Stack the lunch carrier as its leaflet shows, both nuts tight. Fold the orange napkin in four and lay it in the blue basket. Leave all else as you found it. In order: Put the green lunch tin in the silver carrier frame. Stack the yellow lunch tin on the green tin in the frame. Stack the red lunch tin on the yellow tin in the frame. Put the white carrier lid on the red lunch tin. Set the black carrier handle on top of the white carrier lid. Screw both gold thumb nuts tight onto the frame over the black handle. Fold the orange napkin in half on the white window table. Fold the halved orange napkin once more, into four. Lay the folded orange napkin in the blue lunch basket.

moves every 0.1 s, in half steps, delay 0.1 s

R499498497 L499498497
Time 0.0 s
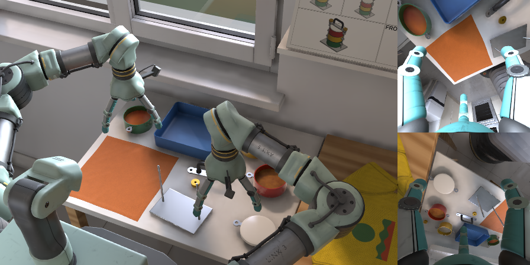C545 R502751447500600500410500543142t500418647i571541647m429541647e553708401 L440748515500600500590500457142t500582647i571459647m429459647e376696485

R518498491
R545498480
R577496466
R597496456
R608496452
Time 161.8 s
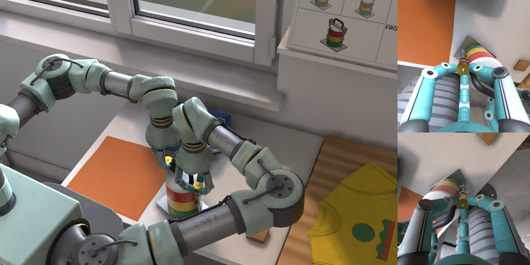C545 R485763465501600500451500413019t500479645i515508645m488508645e527710410 L464763486500600500598500519018t500519645i515487646m490496645e398706509

R499496497500538500500 Lt500489495i485515490m515505491
Rt500509496i489494495m512491493 Lt500487494i483516489m517506489
Rt500511495i488493493m514490491
Rt500512494i486492492m516489489 Lm516506490
R499496497500496500500t500509496i490494494m512491492 Lt500491496i486512492m512505493
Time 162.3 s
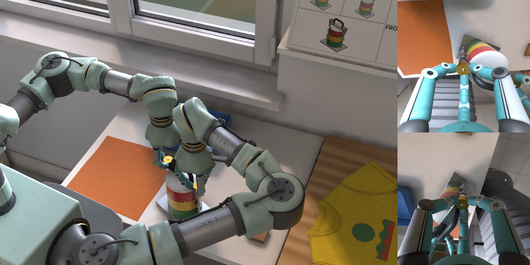C545 R485763465500600500430500429019t500480645i514509645m487508646e528711410 L464763486500600500600500503018t500519645i516487647m490496645e398706509

R499496497500486500500t500503499i497498498m504497498 L500498500500492500500t500497499i495504498m504502498
R499496497500470500500t500499500i501500500m499500500 L503498504498480499500t500501500i501500500m499500500
R499496497500434500500t500499500i501500500m499501500 L504498502498458499500t500502500i502499500m498499500
R499498497500400500500t500499500i501500500 L502498501500438500500t500503500
R498498499500378500500 L500498500500424500500t500501500
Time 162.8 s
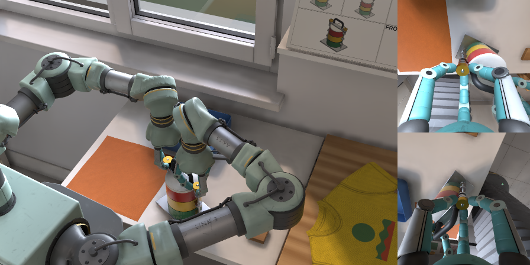C545 R485763464500600500451500413023t500478646i515510645m484509646e528709409 L465763487500600499598500519024t500520645i518484647m487493646e398707509

R498498499498380499500 L498498499500424500500t500499500
R498496499501416498500m503499499 L496498500500448500500
R496496498501458498500t500501500m503499499 L496496500500474500500m501502499
Rt500503500m503499499
Lm502502498
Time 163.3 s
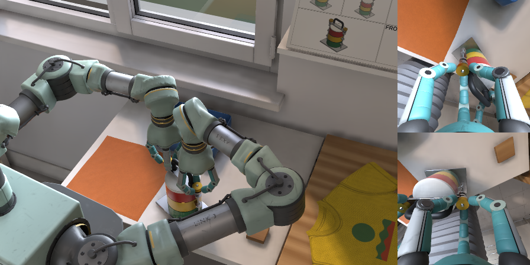C545 R485763464500600500515500401023t500478646i515510645m485509646e527706409 L465763487500600499583501556024t500520646i519485647m486493646e398708509

R497498501i500499500m503499499
Rt500501499i501499500m502498499 Lt500498501i497505500m500499500
R498498499500502500500t500505498i495496498m506495497 Lt500497501i497506500m499499501
R498498499500506500500t500508497i490493495m511492494 L498498499501504498500t500499501i496505500
R498498499500522500500t500509496i489493494m512492493 L498498499501514498500t500497498i495505496m506503497
R497496501500544500500i490494495 L498498499500528500500t500493496i490508494m511506495
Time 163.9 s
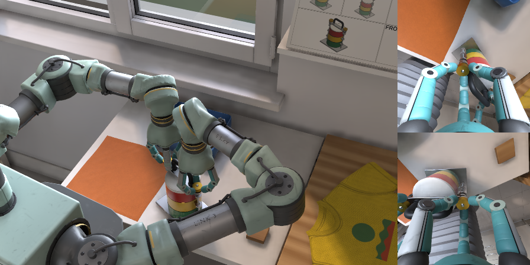C545 R485763464500600500514500401020t500480646i514509645m486509646e527706409 L465763487500600500583500556023t500519647i517487648m485492647e398708509

R497496501500574500500 L498498499500546500500t500491496i488509493m512506494
R497496501500598500500t500508497m510492494 L498498499500562500500t500490495i487510492m512506493e504498497
R496496498500612500500i490495495 L498498499501572498500t500491496i488510493m510505494
R498496499500612500500 L498496499501570498500t500490495i487512492m512506493
R498496499500578500500 L498496499500550500500t500489495i486514491m514507492
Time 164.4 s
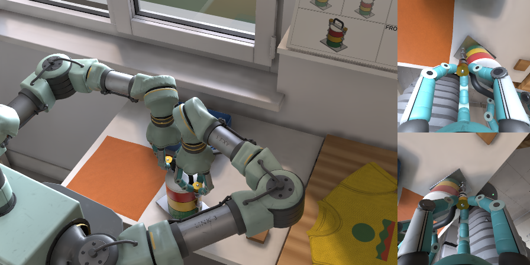C545 R485763465500600500450500414019t500480646i515509645m487509645e527710409 L465763487500600500599500517019t500518646i515486646m487494645e398707509

R498498499500538500500 Lt500487494i484516490m516508491
Rt500510496i488494494m512490493
Rt500511495i486493493m514489492 Li485516490
R499496497t500513494i485492491m515488490
R499496497500498500500t500509496i489494494m512491493 L499496497501498498500t500490496i487511493m511505494
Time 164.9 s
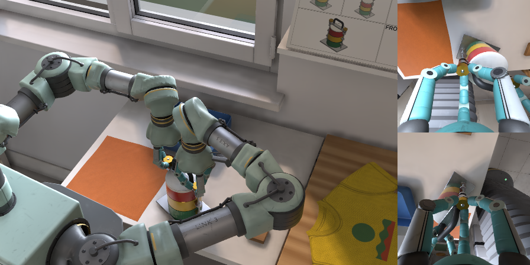C545 R484763465500600500429500429019t500480645i514509645m487509645e528711410 L465763487500600500600500501018t500518645i516487646m488494645e398706509

R499496497500488500500t500503499i496498498m504497498 L498496499501490498500t500497499i496504498m504502498
R499498497500470500500t500499500i501500500m499501500 L497496501500476500500t500501500i500499500m499500500
R499498497501434498500t500499500i502501500 L497498501500446500500t500502500i501499500m498499500
R498498499501400498500t500499500 L497498501500418500500t500502500i501499500
R498496499500378500500 L497498501500402500500
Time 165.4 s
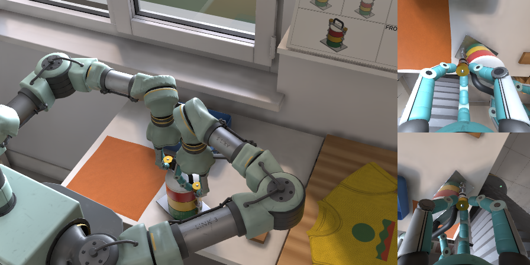C545 R485763464500600501458501409024t500479646i515510645m483510646e528709409 L465763487500600500596500530024t500520646i518485647m486492646e398707509

R496496498498380499500 L496498500500402500500
R496496498500416500500 L496498498500432500500
Rm502499499 L496496498500466500500t500499500i499501500
R496498498500488500500 Lt500499499
Rt500501499m501500500 Lt500498499m499501500
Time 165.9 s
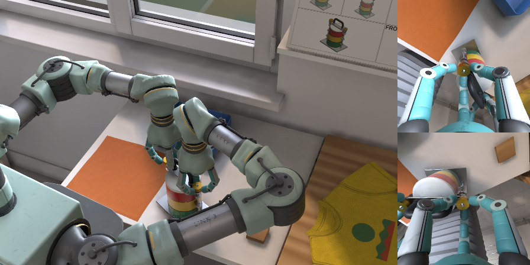C545 R485763464500600500514500401023t500478646i516510645m485510646e527706409 L465763487500600500572500569024t500521646i517485647m486492645e398709509

hold
Rt500499501i500499502m501498501 Lt500501500i498506500m501501501
R498496499500502500500t500498501m502497501 L496498498500502500500i497506500m502502501
R498496499500506500500i499498502m498499501 L496498498500506500500t500501501
R497498501500522500500i496497500m498500500 L498498499500522500500t500501500i501502499m504503500
R497498501501544498500i495497500 L500498500500544500500t500497499i495504497m504502498
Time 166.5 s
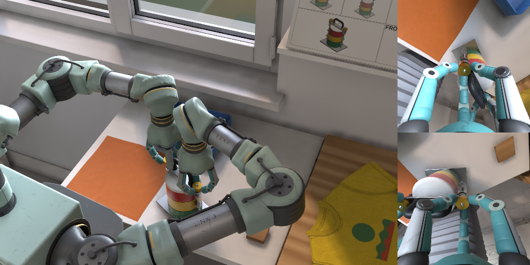C545 R485763464500600500510500400024t500476647i516509647m484509647e527706409 L465763487500600500575501566022t500523647i516489647m487493647e398709509

R497498501501574498500t500502499i496498498m504497498 L500498500501574498500t500491496i488509493m511506493e501494498
R498498499500598500500t500508497i490494494m512493495 L497498501501598498500t500486494i481513489m517509489
R496498500500612500500t500514494i483491489m518489490 L497498501501614498500t500487494i480515488m517509489
R497496501500612500500t500514494i482490488m518488489 L499496502501612498500
R498496499500578500500i482491489 L500496500499578497500i483515489m516507490
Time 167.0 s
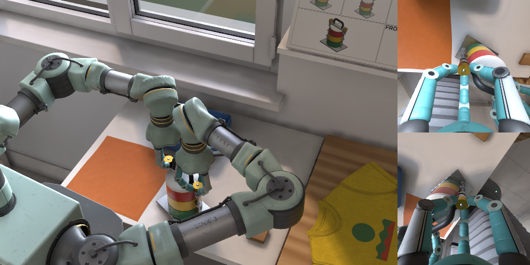C545 R485763464500600500441500419018t500479646i513507646m487509646e527710410 L464763487500600500600500500017t500519645i513487646m489495645e398705509

R498496499500538500500 L501496498498540499500i484516489
Ri483491490
hold
hold
R499496497500488500500t500510496i487493493m513491493 L502496496501488498500t500491496i487511492m512505493
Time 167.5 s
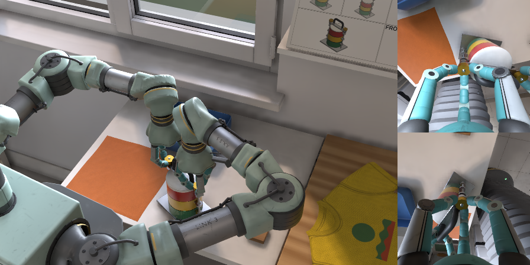C545 R485764465500600500428500430018t500479646i513507646m487509646e528711410 L465763488500600499598500483017t500520645i513487646m489495645e398704509

R501496498500470500500t500503499i496497498m505497498 L504496497501470498500t500497499i496505498m504502498
R501496498500434500500t500499500i501500500m500501500 L504496497500434500500t500501500i501500500m499500500
R501496498500402500500t500498500i502501500m499501500 L503496499500402500500t500502500i501499500m498500500e506526501
R498498499501380498500 L501498498500380500500t500502500
R498498499500380500500m501500499 L500498500500378500500i500500499
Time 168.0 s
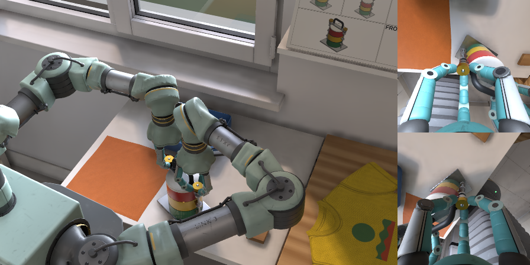C545 R485763464500600500475500403024t500477646i515509646m484510647e528708409 L466763487500600500593500536023t500522645i516486647m487493646e399708509

R498498499500416500500 L498498499500416500500m500501499
R498496499500458500500 L498498499500458500500t500498500i499501499
Lt500497500
Rm501500499
R496498500 Lt500497499m500502499
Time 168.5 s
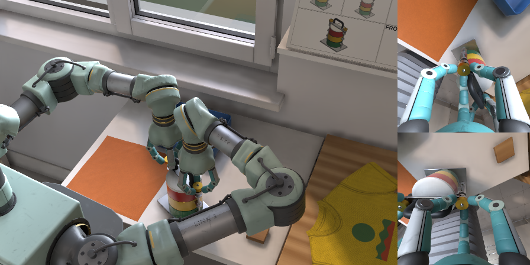C545 R485763464500600500513500401023t500477646i515509646m485510646e527706408 L466763487500600500573500568022t500521646i515486646m487493645e399710509

Rt500502501i498498501m499499500 Lt500502501i499506501m501501501
R496498498500502500500t500503501i497498501 L496496500501502498500
R498498499500506500500t500504501i501500501m498499501 L496496500501506498500i503503500m502501501
R498498499500522500500t500501500i498499499m500499500 L497498501500522500500m503502500
R498498499500544500500t500506497i491495495m507495497 L498498499500544500500t500497499i496506498m503502499
R496498498500574500500t500511495i485491492m513492493 L498498499500574500500t500491497i487509495m510505495
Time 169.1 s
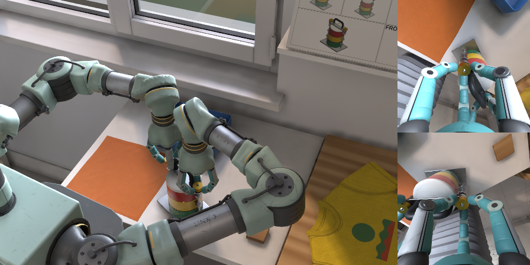C545 R485763464500600500500500400022t500479647i514508647m484509646e527706409 L466763487500600500581500559022t500522647i518489647m487493647e399709509

R496498498500598500500t500509496i488493493m511493494 L498498499501598498500t500487494i481512490m516508490
R496496498500614500500t500510495i487492492m512493493 L498498499501614498500t500486494i479514488m519509488
R498496499500612500500i487492493 L500498500500612500500i480516487
R498496499500578500500 L500496500500578500500e502494496
Rm511493494 L501496498498538499500
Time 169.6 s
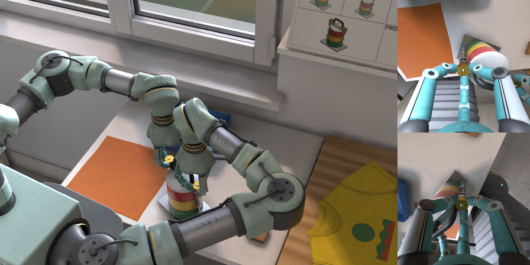C545 R485764464500600500434500425019t500479646i513508646m485509646e528710409 L465763488499600500600501490018t500519645i515488647m488495646e398705508

Lt500488494m519507488
Ri487492492m512492493
R498496499t500512495i485491491m514491492 L499496497501500498500
Rt500513494i483490489m515490491
Rt500514494i482489489m516489491
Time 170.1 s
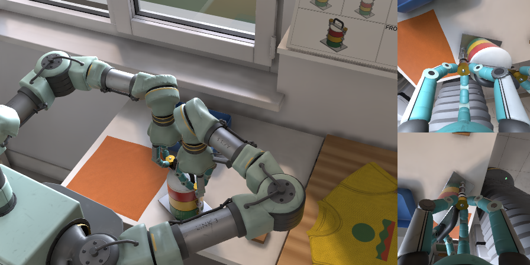C545 R485764464500600500428500431019t500479646i513508646m486509646e528711409 L466763488500600500598500481018t500519646i515488647m488495646e398705508

Rt500510496i488492493m510493494 L497496496i481517487m519506489
hold
hold
R497494501t500511495i487492492m511492494
Rt500512495i485490491m513491493
Rt500514493i483489489m515490491
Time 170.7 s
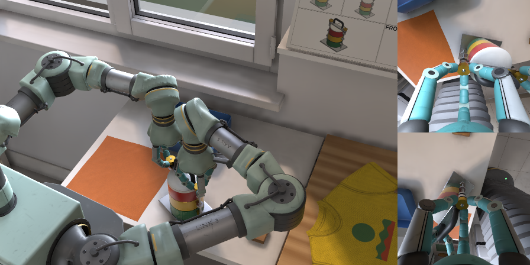C545 R485764464500600500428500431019t500479646i513508646m486509646e528711409 L466763488500600500598500481018t500520646i516489647m489495646e398705508

Ri482489488
Ri482489489
hold
R496494500501494498500t500507497i491494495m508495496 L498496499500496500500t500494497i489508494m510503495
R493494501501482498500t500499500i500499500m501500500 L500496500500486500500t500499500i499500500m501500500
R493494501500454500500t500499500i501501500m499501500 L501496498500462500500t500501500i501499500m499499500
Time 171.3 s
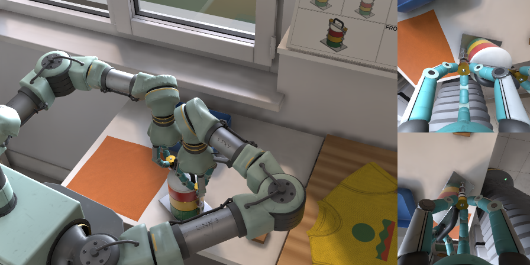C545 R485763464500600500430500428020t500479646i514508647m486509646e528711409 L466763488500600500599500484020t500520646i517489647m488494646e398705508

R496496500500418500500t500498500i501501500m498501500 L500498500500432500500t500503500i502499500m498499500
R497496501500388500500i500500499 L500498500498410499500
R498498499500374500500 L497500501498398499500
R498498499500396500500 L496498500500416500500
R497498501500438500500t500502500i499496499 L496498500500450500500t500498500i501500500m499499500
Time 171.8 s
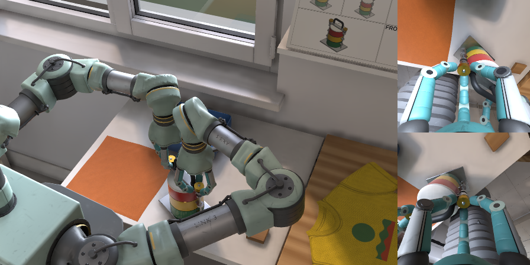C545 R485763464500600500494500400026t500477646i516512647m484510646e527707409 L466763488500600499591500541025t500523646i519488647m486493646e399707508

Rt500503500i499496499 Lt500497500
Ri498496499 L496498498500496500500
Rt500503499i498496498
hold
Ri497495498
hold
Lt500498499
R496496498i497495498
hold
Ri496495498
Ri496495498
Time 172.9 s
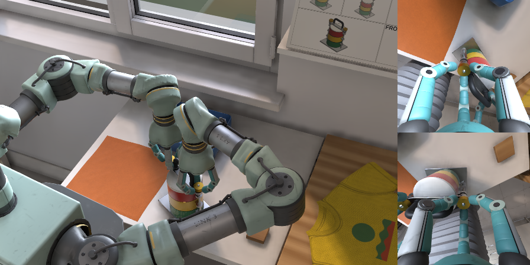C545 R485763464500600500511500401023t500479646i516509646m484510646e527706409 L466763488500600500585500553025t500521646i519488647m485492646e399708509

hold
Rt500499501i499498499m502498501 Lt500501500i495504499m503501500
Rt500498501i500499500 Li494504499m504502500
R496496500500506500500i501500500m503498501 L496496498500504500500
R496496500500522500500m505497500 L496498500500514500500t500499500i497502498m502501499
R496498500500544500500t500503499i496498498m504498498 L498498499500528500500t500492497i490506494m509505495
R498498499500574500500t500509497i488493495m510494494 L498498499500546500500t500486494i483510490m515508490
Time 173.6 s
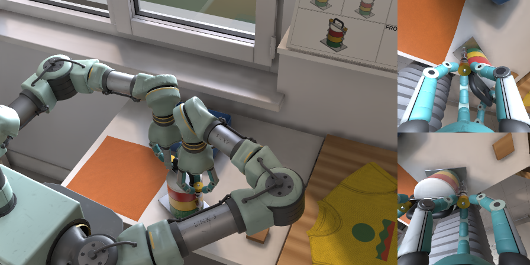C545 R485763464500600500499500400022t500478646i518510647m487509647e527706409 L466763488500600500589500546020t500522646i516490647m488494646e399708508

R498498499501598498500t500514494i481490490m516490489 L498496499501562498500t500485493i482511489m517509489
R498498499501614498500t500510496i486493493m512491492 L498496499501572498500t500489495i486511492m513508492
R498498499500612500500i486493493m513490492 L498496499501570498500t500491496i488510493m511507493
R498496499500578500500m512490492 L499496497500548500500t500489496i486512492m513508492
R499496497500538500500t500510495 Lt500488495i484513491m515509491
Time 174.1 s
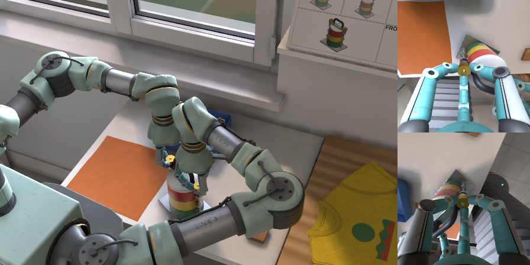C545 R485763465500600500430500429019t500480646i516508646m488509646e527711410 L466764488500600500600500500019t500520645i515490646m489494645e398705508

Rt500512495i484493492m514489491 Lt500487494i484513490m516510490
Rt500513494i482492490m515488490 Li484514489
Rt500514494i481491490m516488489
hold
R499496497500498500500t500511495i486493493m512490492
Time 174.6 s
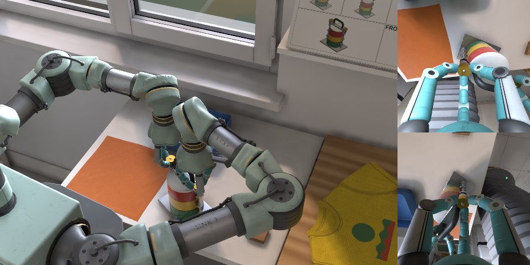C545 R485763465500600500426500432019t500480646i515508646m488509646e528711410 L466763488500600500600500497018t500520645i515490646m489493645e399704508

R499496497500488500500t500504499i495498498m504497498 L499496497500496500500
R499496497500470500500t500499500i501500500m499500500 L499496497500490500500e502512501
R499498497500434500500t500498500i502501500m498501500 L499496497500480500500
R498498499500400500500t500498500i503501500 L499496497499468497500
R498498499500378500500 L499496497501462498500
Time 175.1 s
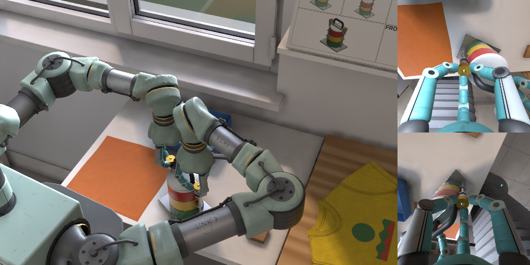C545 R485763465500600500455500411024t500477646i517510646m486510647e528709409 L466763488500600500600500507018t500520645i516490646m489493645e399706508

R496496498500380500500m500501500 L499496497501462498500
R496496498500416500500 L499496497500472500500i483513489m514511490
Rt500501500
Rt500502500i501500500m498501500
Lm513511491
